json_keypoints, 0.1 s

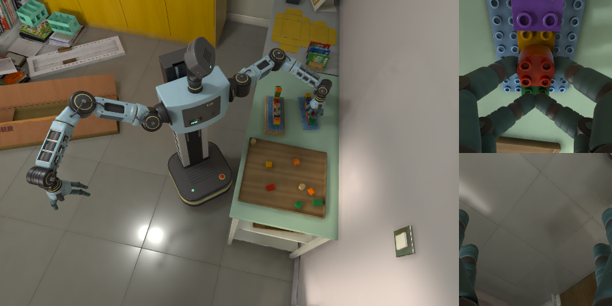R 215 -671 228, 0 0 -100, 0 100 0, 112, tips 19 -66 131, 19 66 131, -19 66 131, -19 -66 131. L 250 665 65, 11 -5 -99, 45 89 1, 25, tips 19 21 131, 19 -21 131, -19 -6 127, -19 5 127. Base. Camera 844 -306 1358, -40 27 -88, 47 88 5
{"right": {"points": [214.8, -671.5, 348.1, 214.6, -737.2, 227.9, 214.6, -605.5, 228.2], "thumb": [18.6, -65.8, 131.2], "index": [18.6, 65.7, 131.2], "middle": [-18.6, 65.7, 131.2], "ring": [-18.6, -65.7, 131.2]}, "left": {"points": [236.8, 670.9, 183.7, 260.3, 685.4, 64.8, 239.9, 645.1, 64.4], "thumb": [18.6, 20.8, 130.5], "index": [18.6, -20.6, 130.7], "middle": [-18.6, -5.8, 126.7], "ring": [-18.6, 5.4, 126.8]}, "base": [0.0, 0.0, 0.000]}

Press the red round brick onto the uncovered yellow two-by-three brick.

{"right": {"points": [214.8, -671.2, 348.3, 214.7, -737.0, 228.3, 214.7, -605.3, 228.4]}, "left": {"points": [235.8, 671.3, 172.1, 255.9, 678.4, 53.1, 242.6, 652.0, 52.9], "thumb": [18.6, -6.0, 118.7], "index": [18.6, 19.4, 106.7], "middle": [-18.6, 17.4, 111.0], "ring": [-18.6, -18.6, 109.8]}, "base": [-0.2, 0.1, 0.000]}
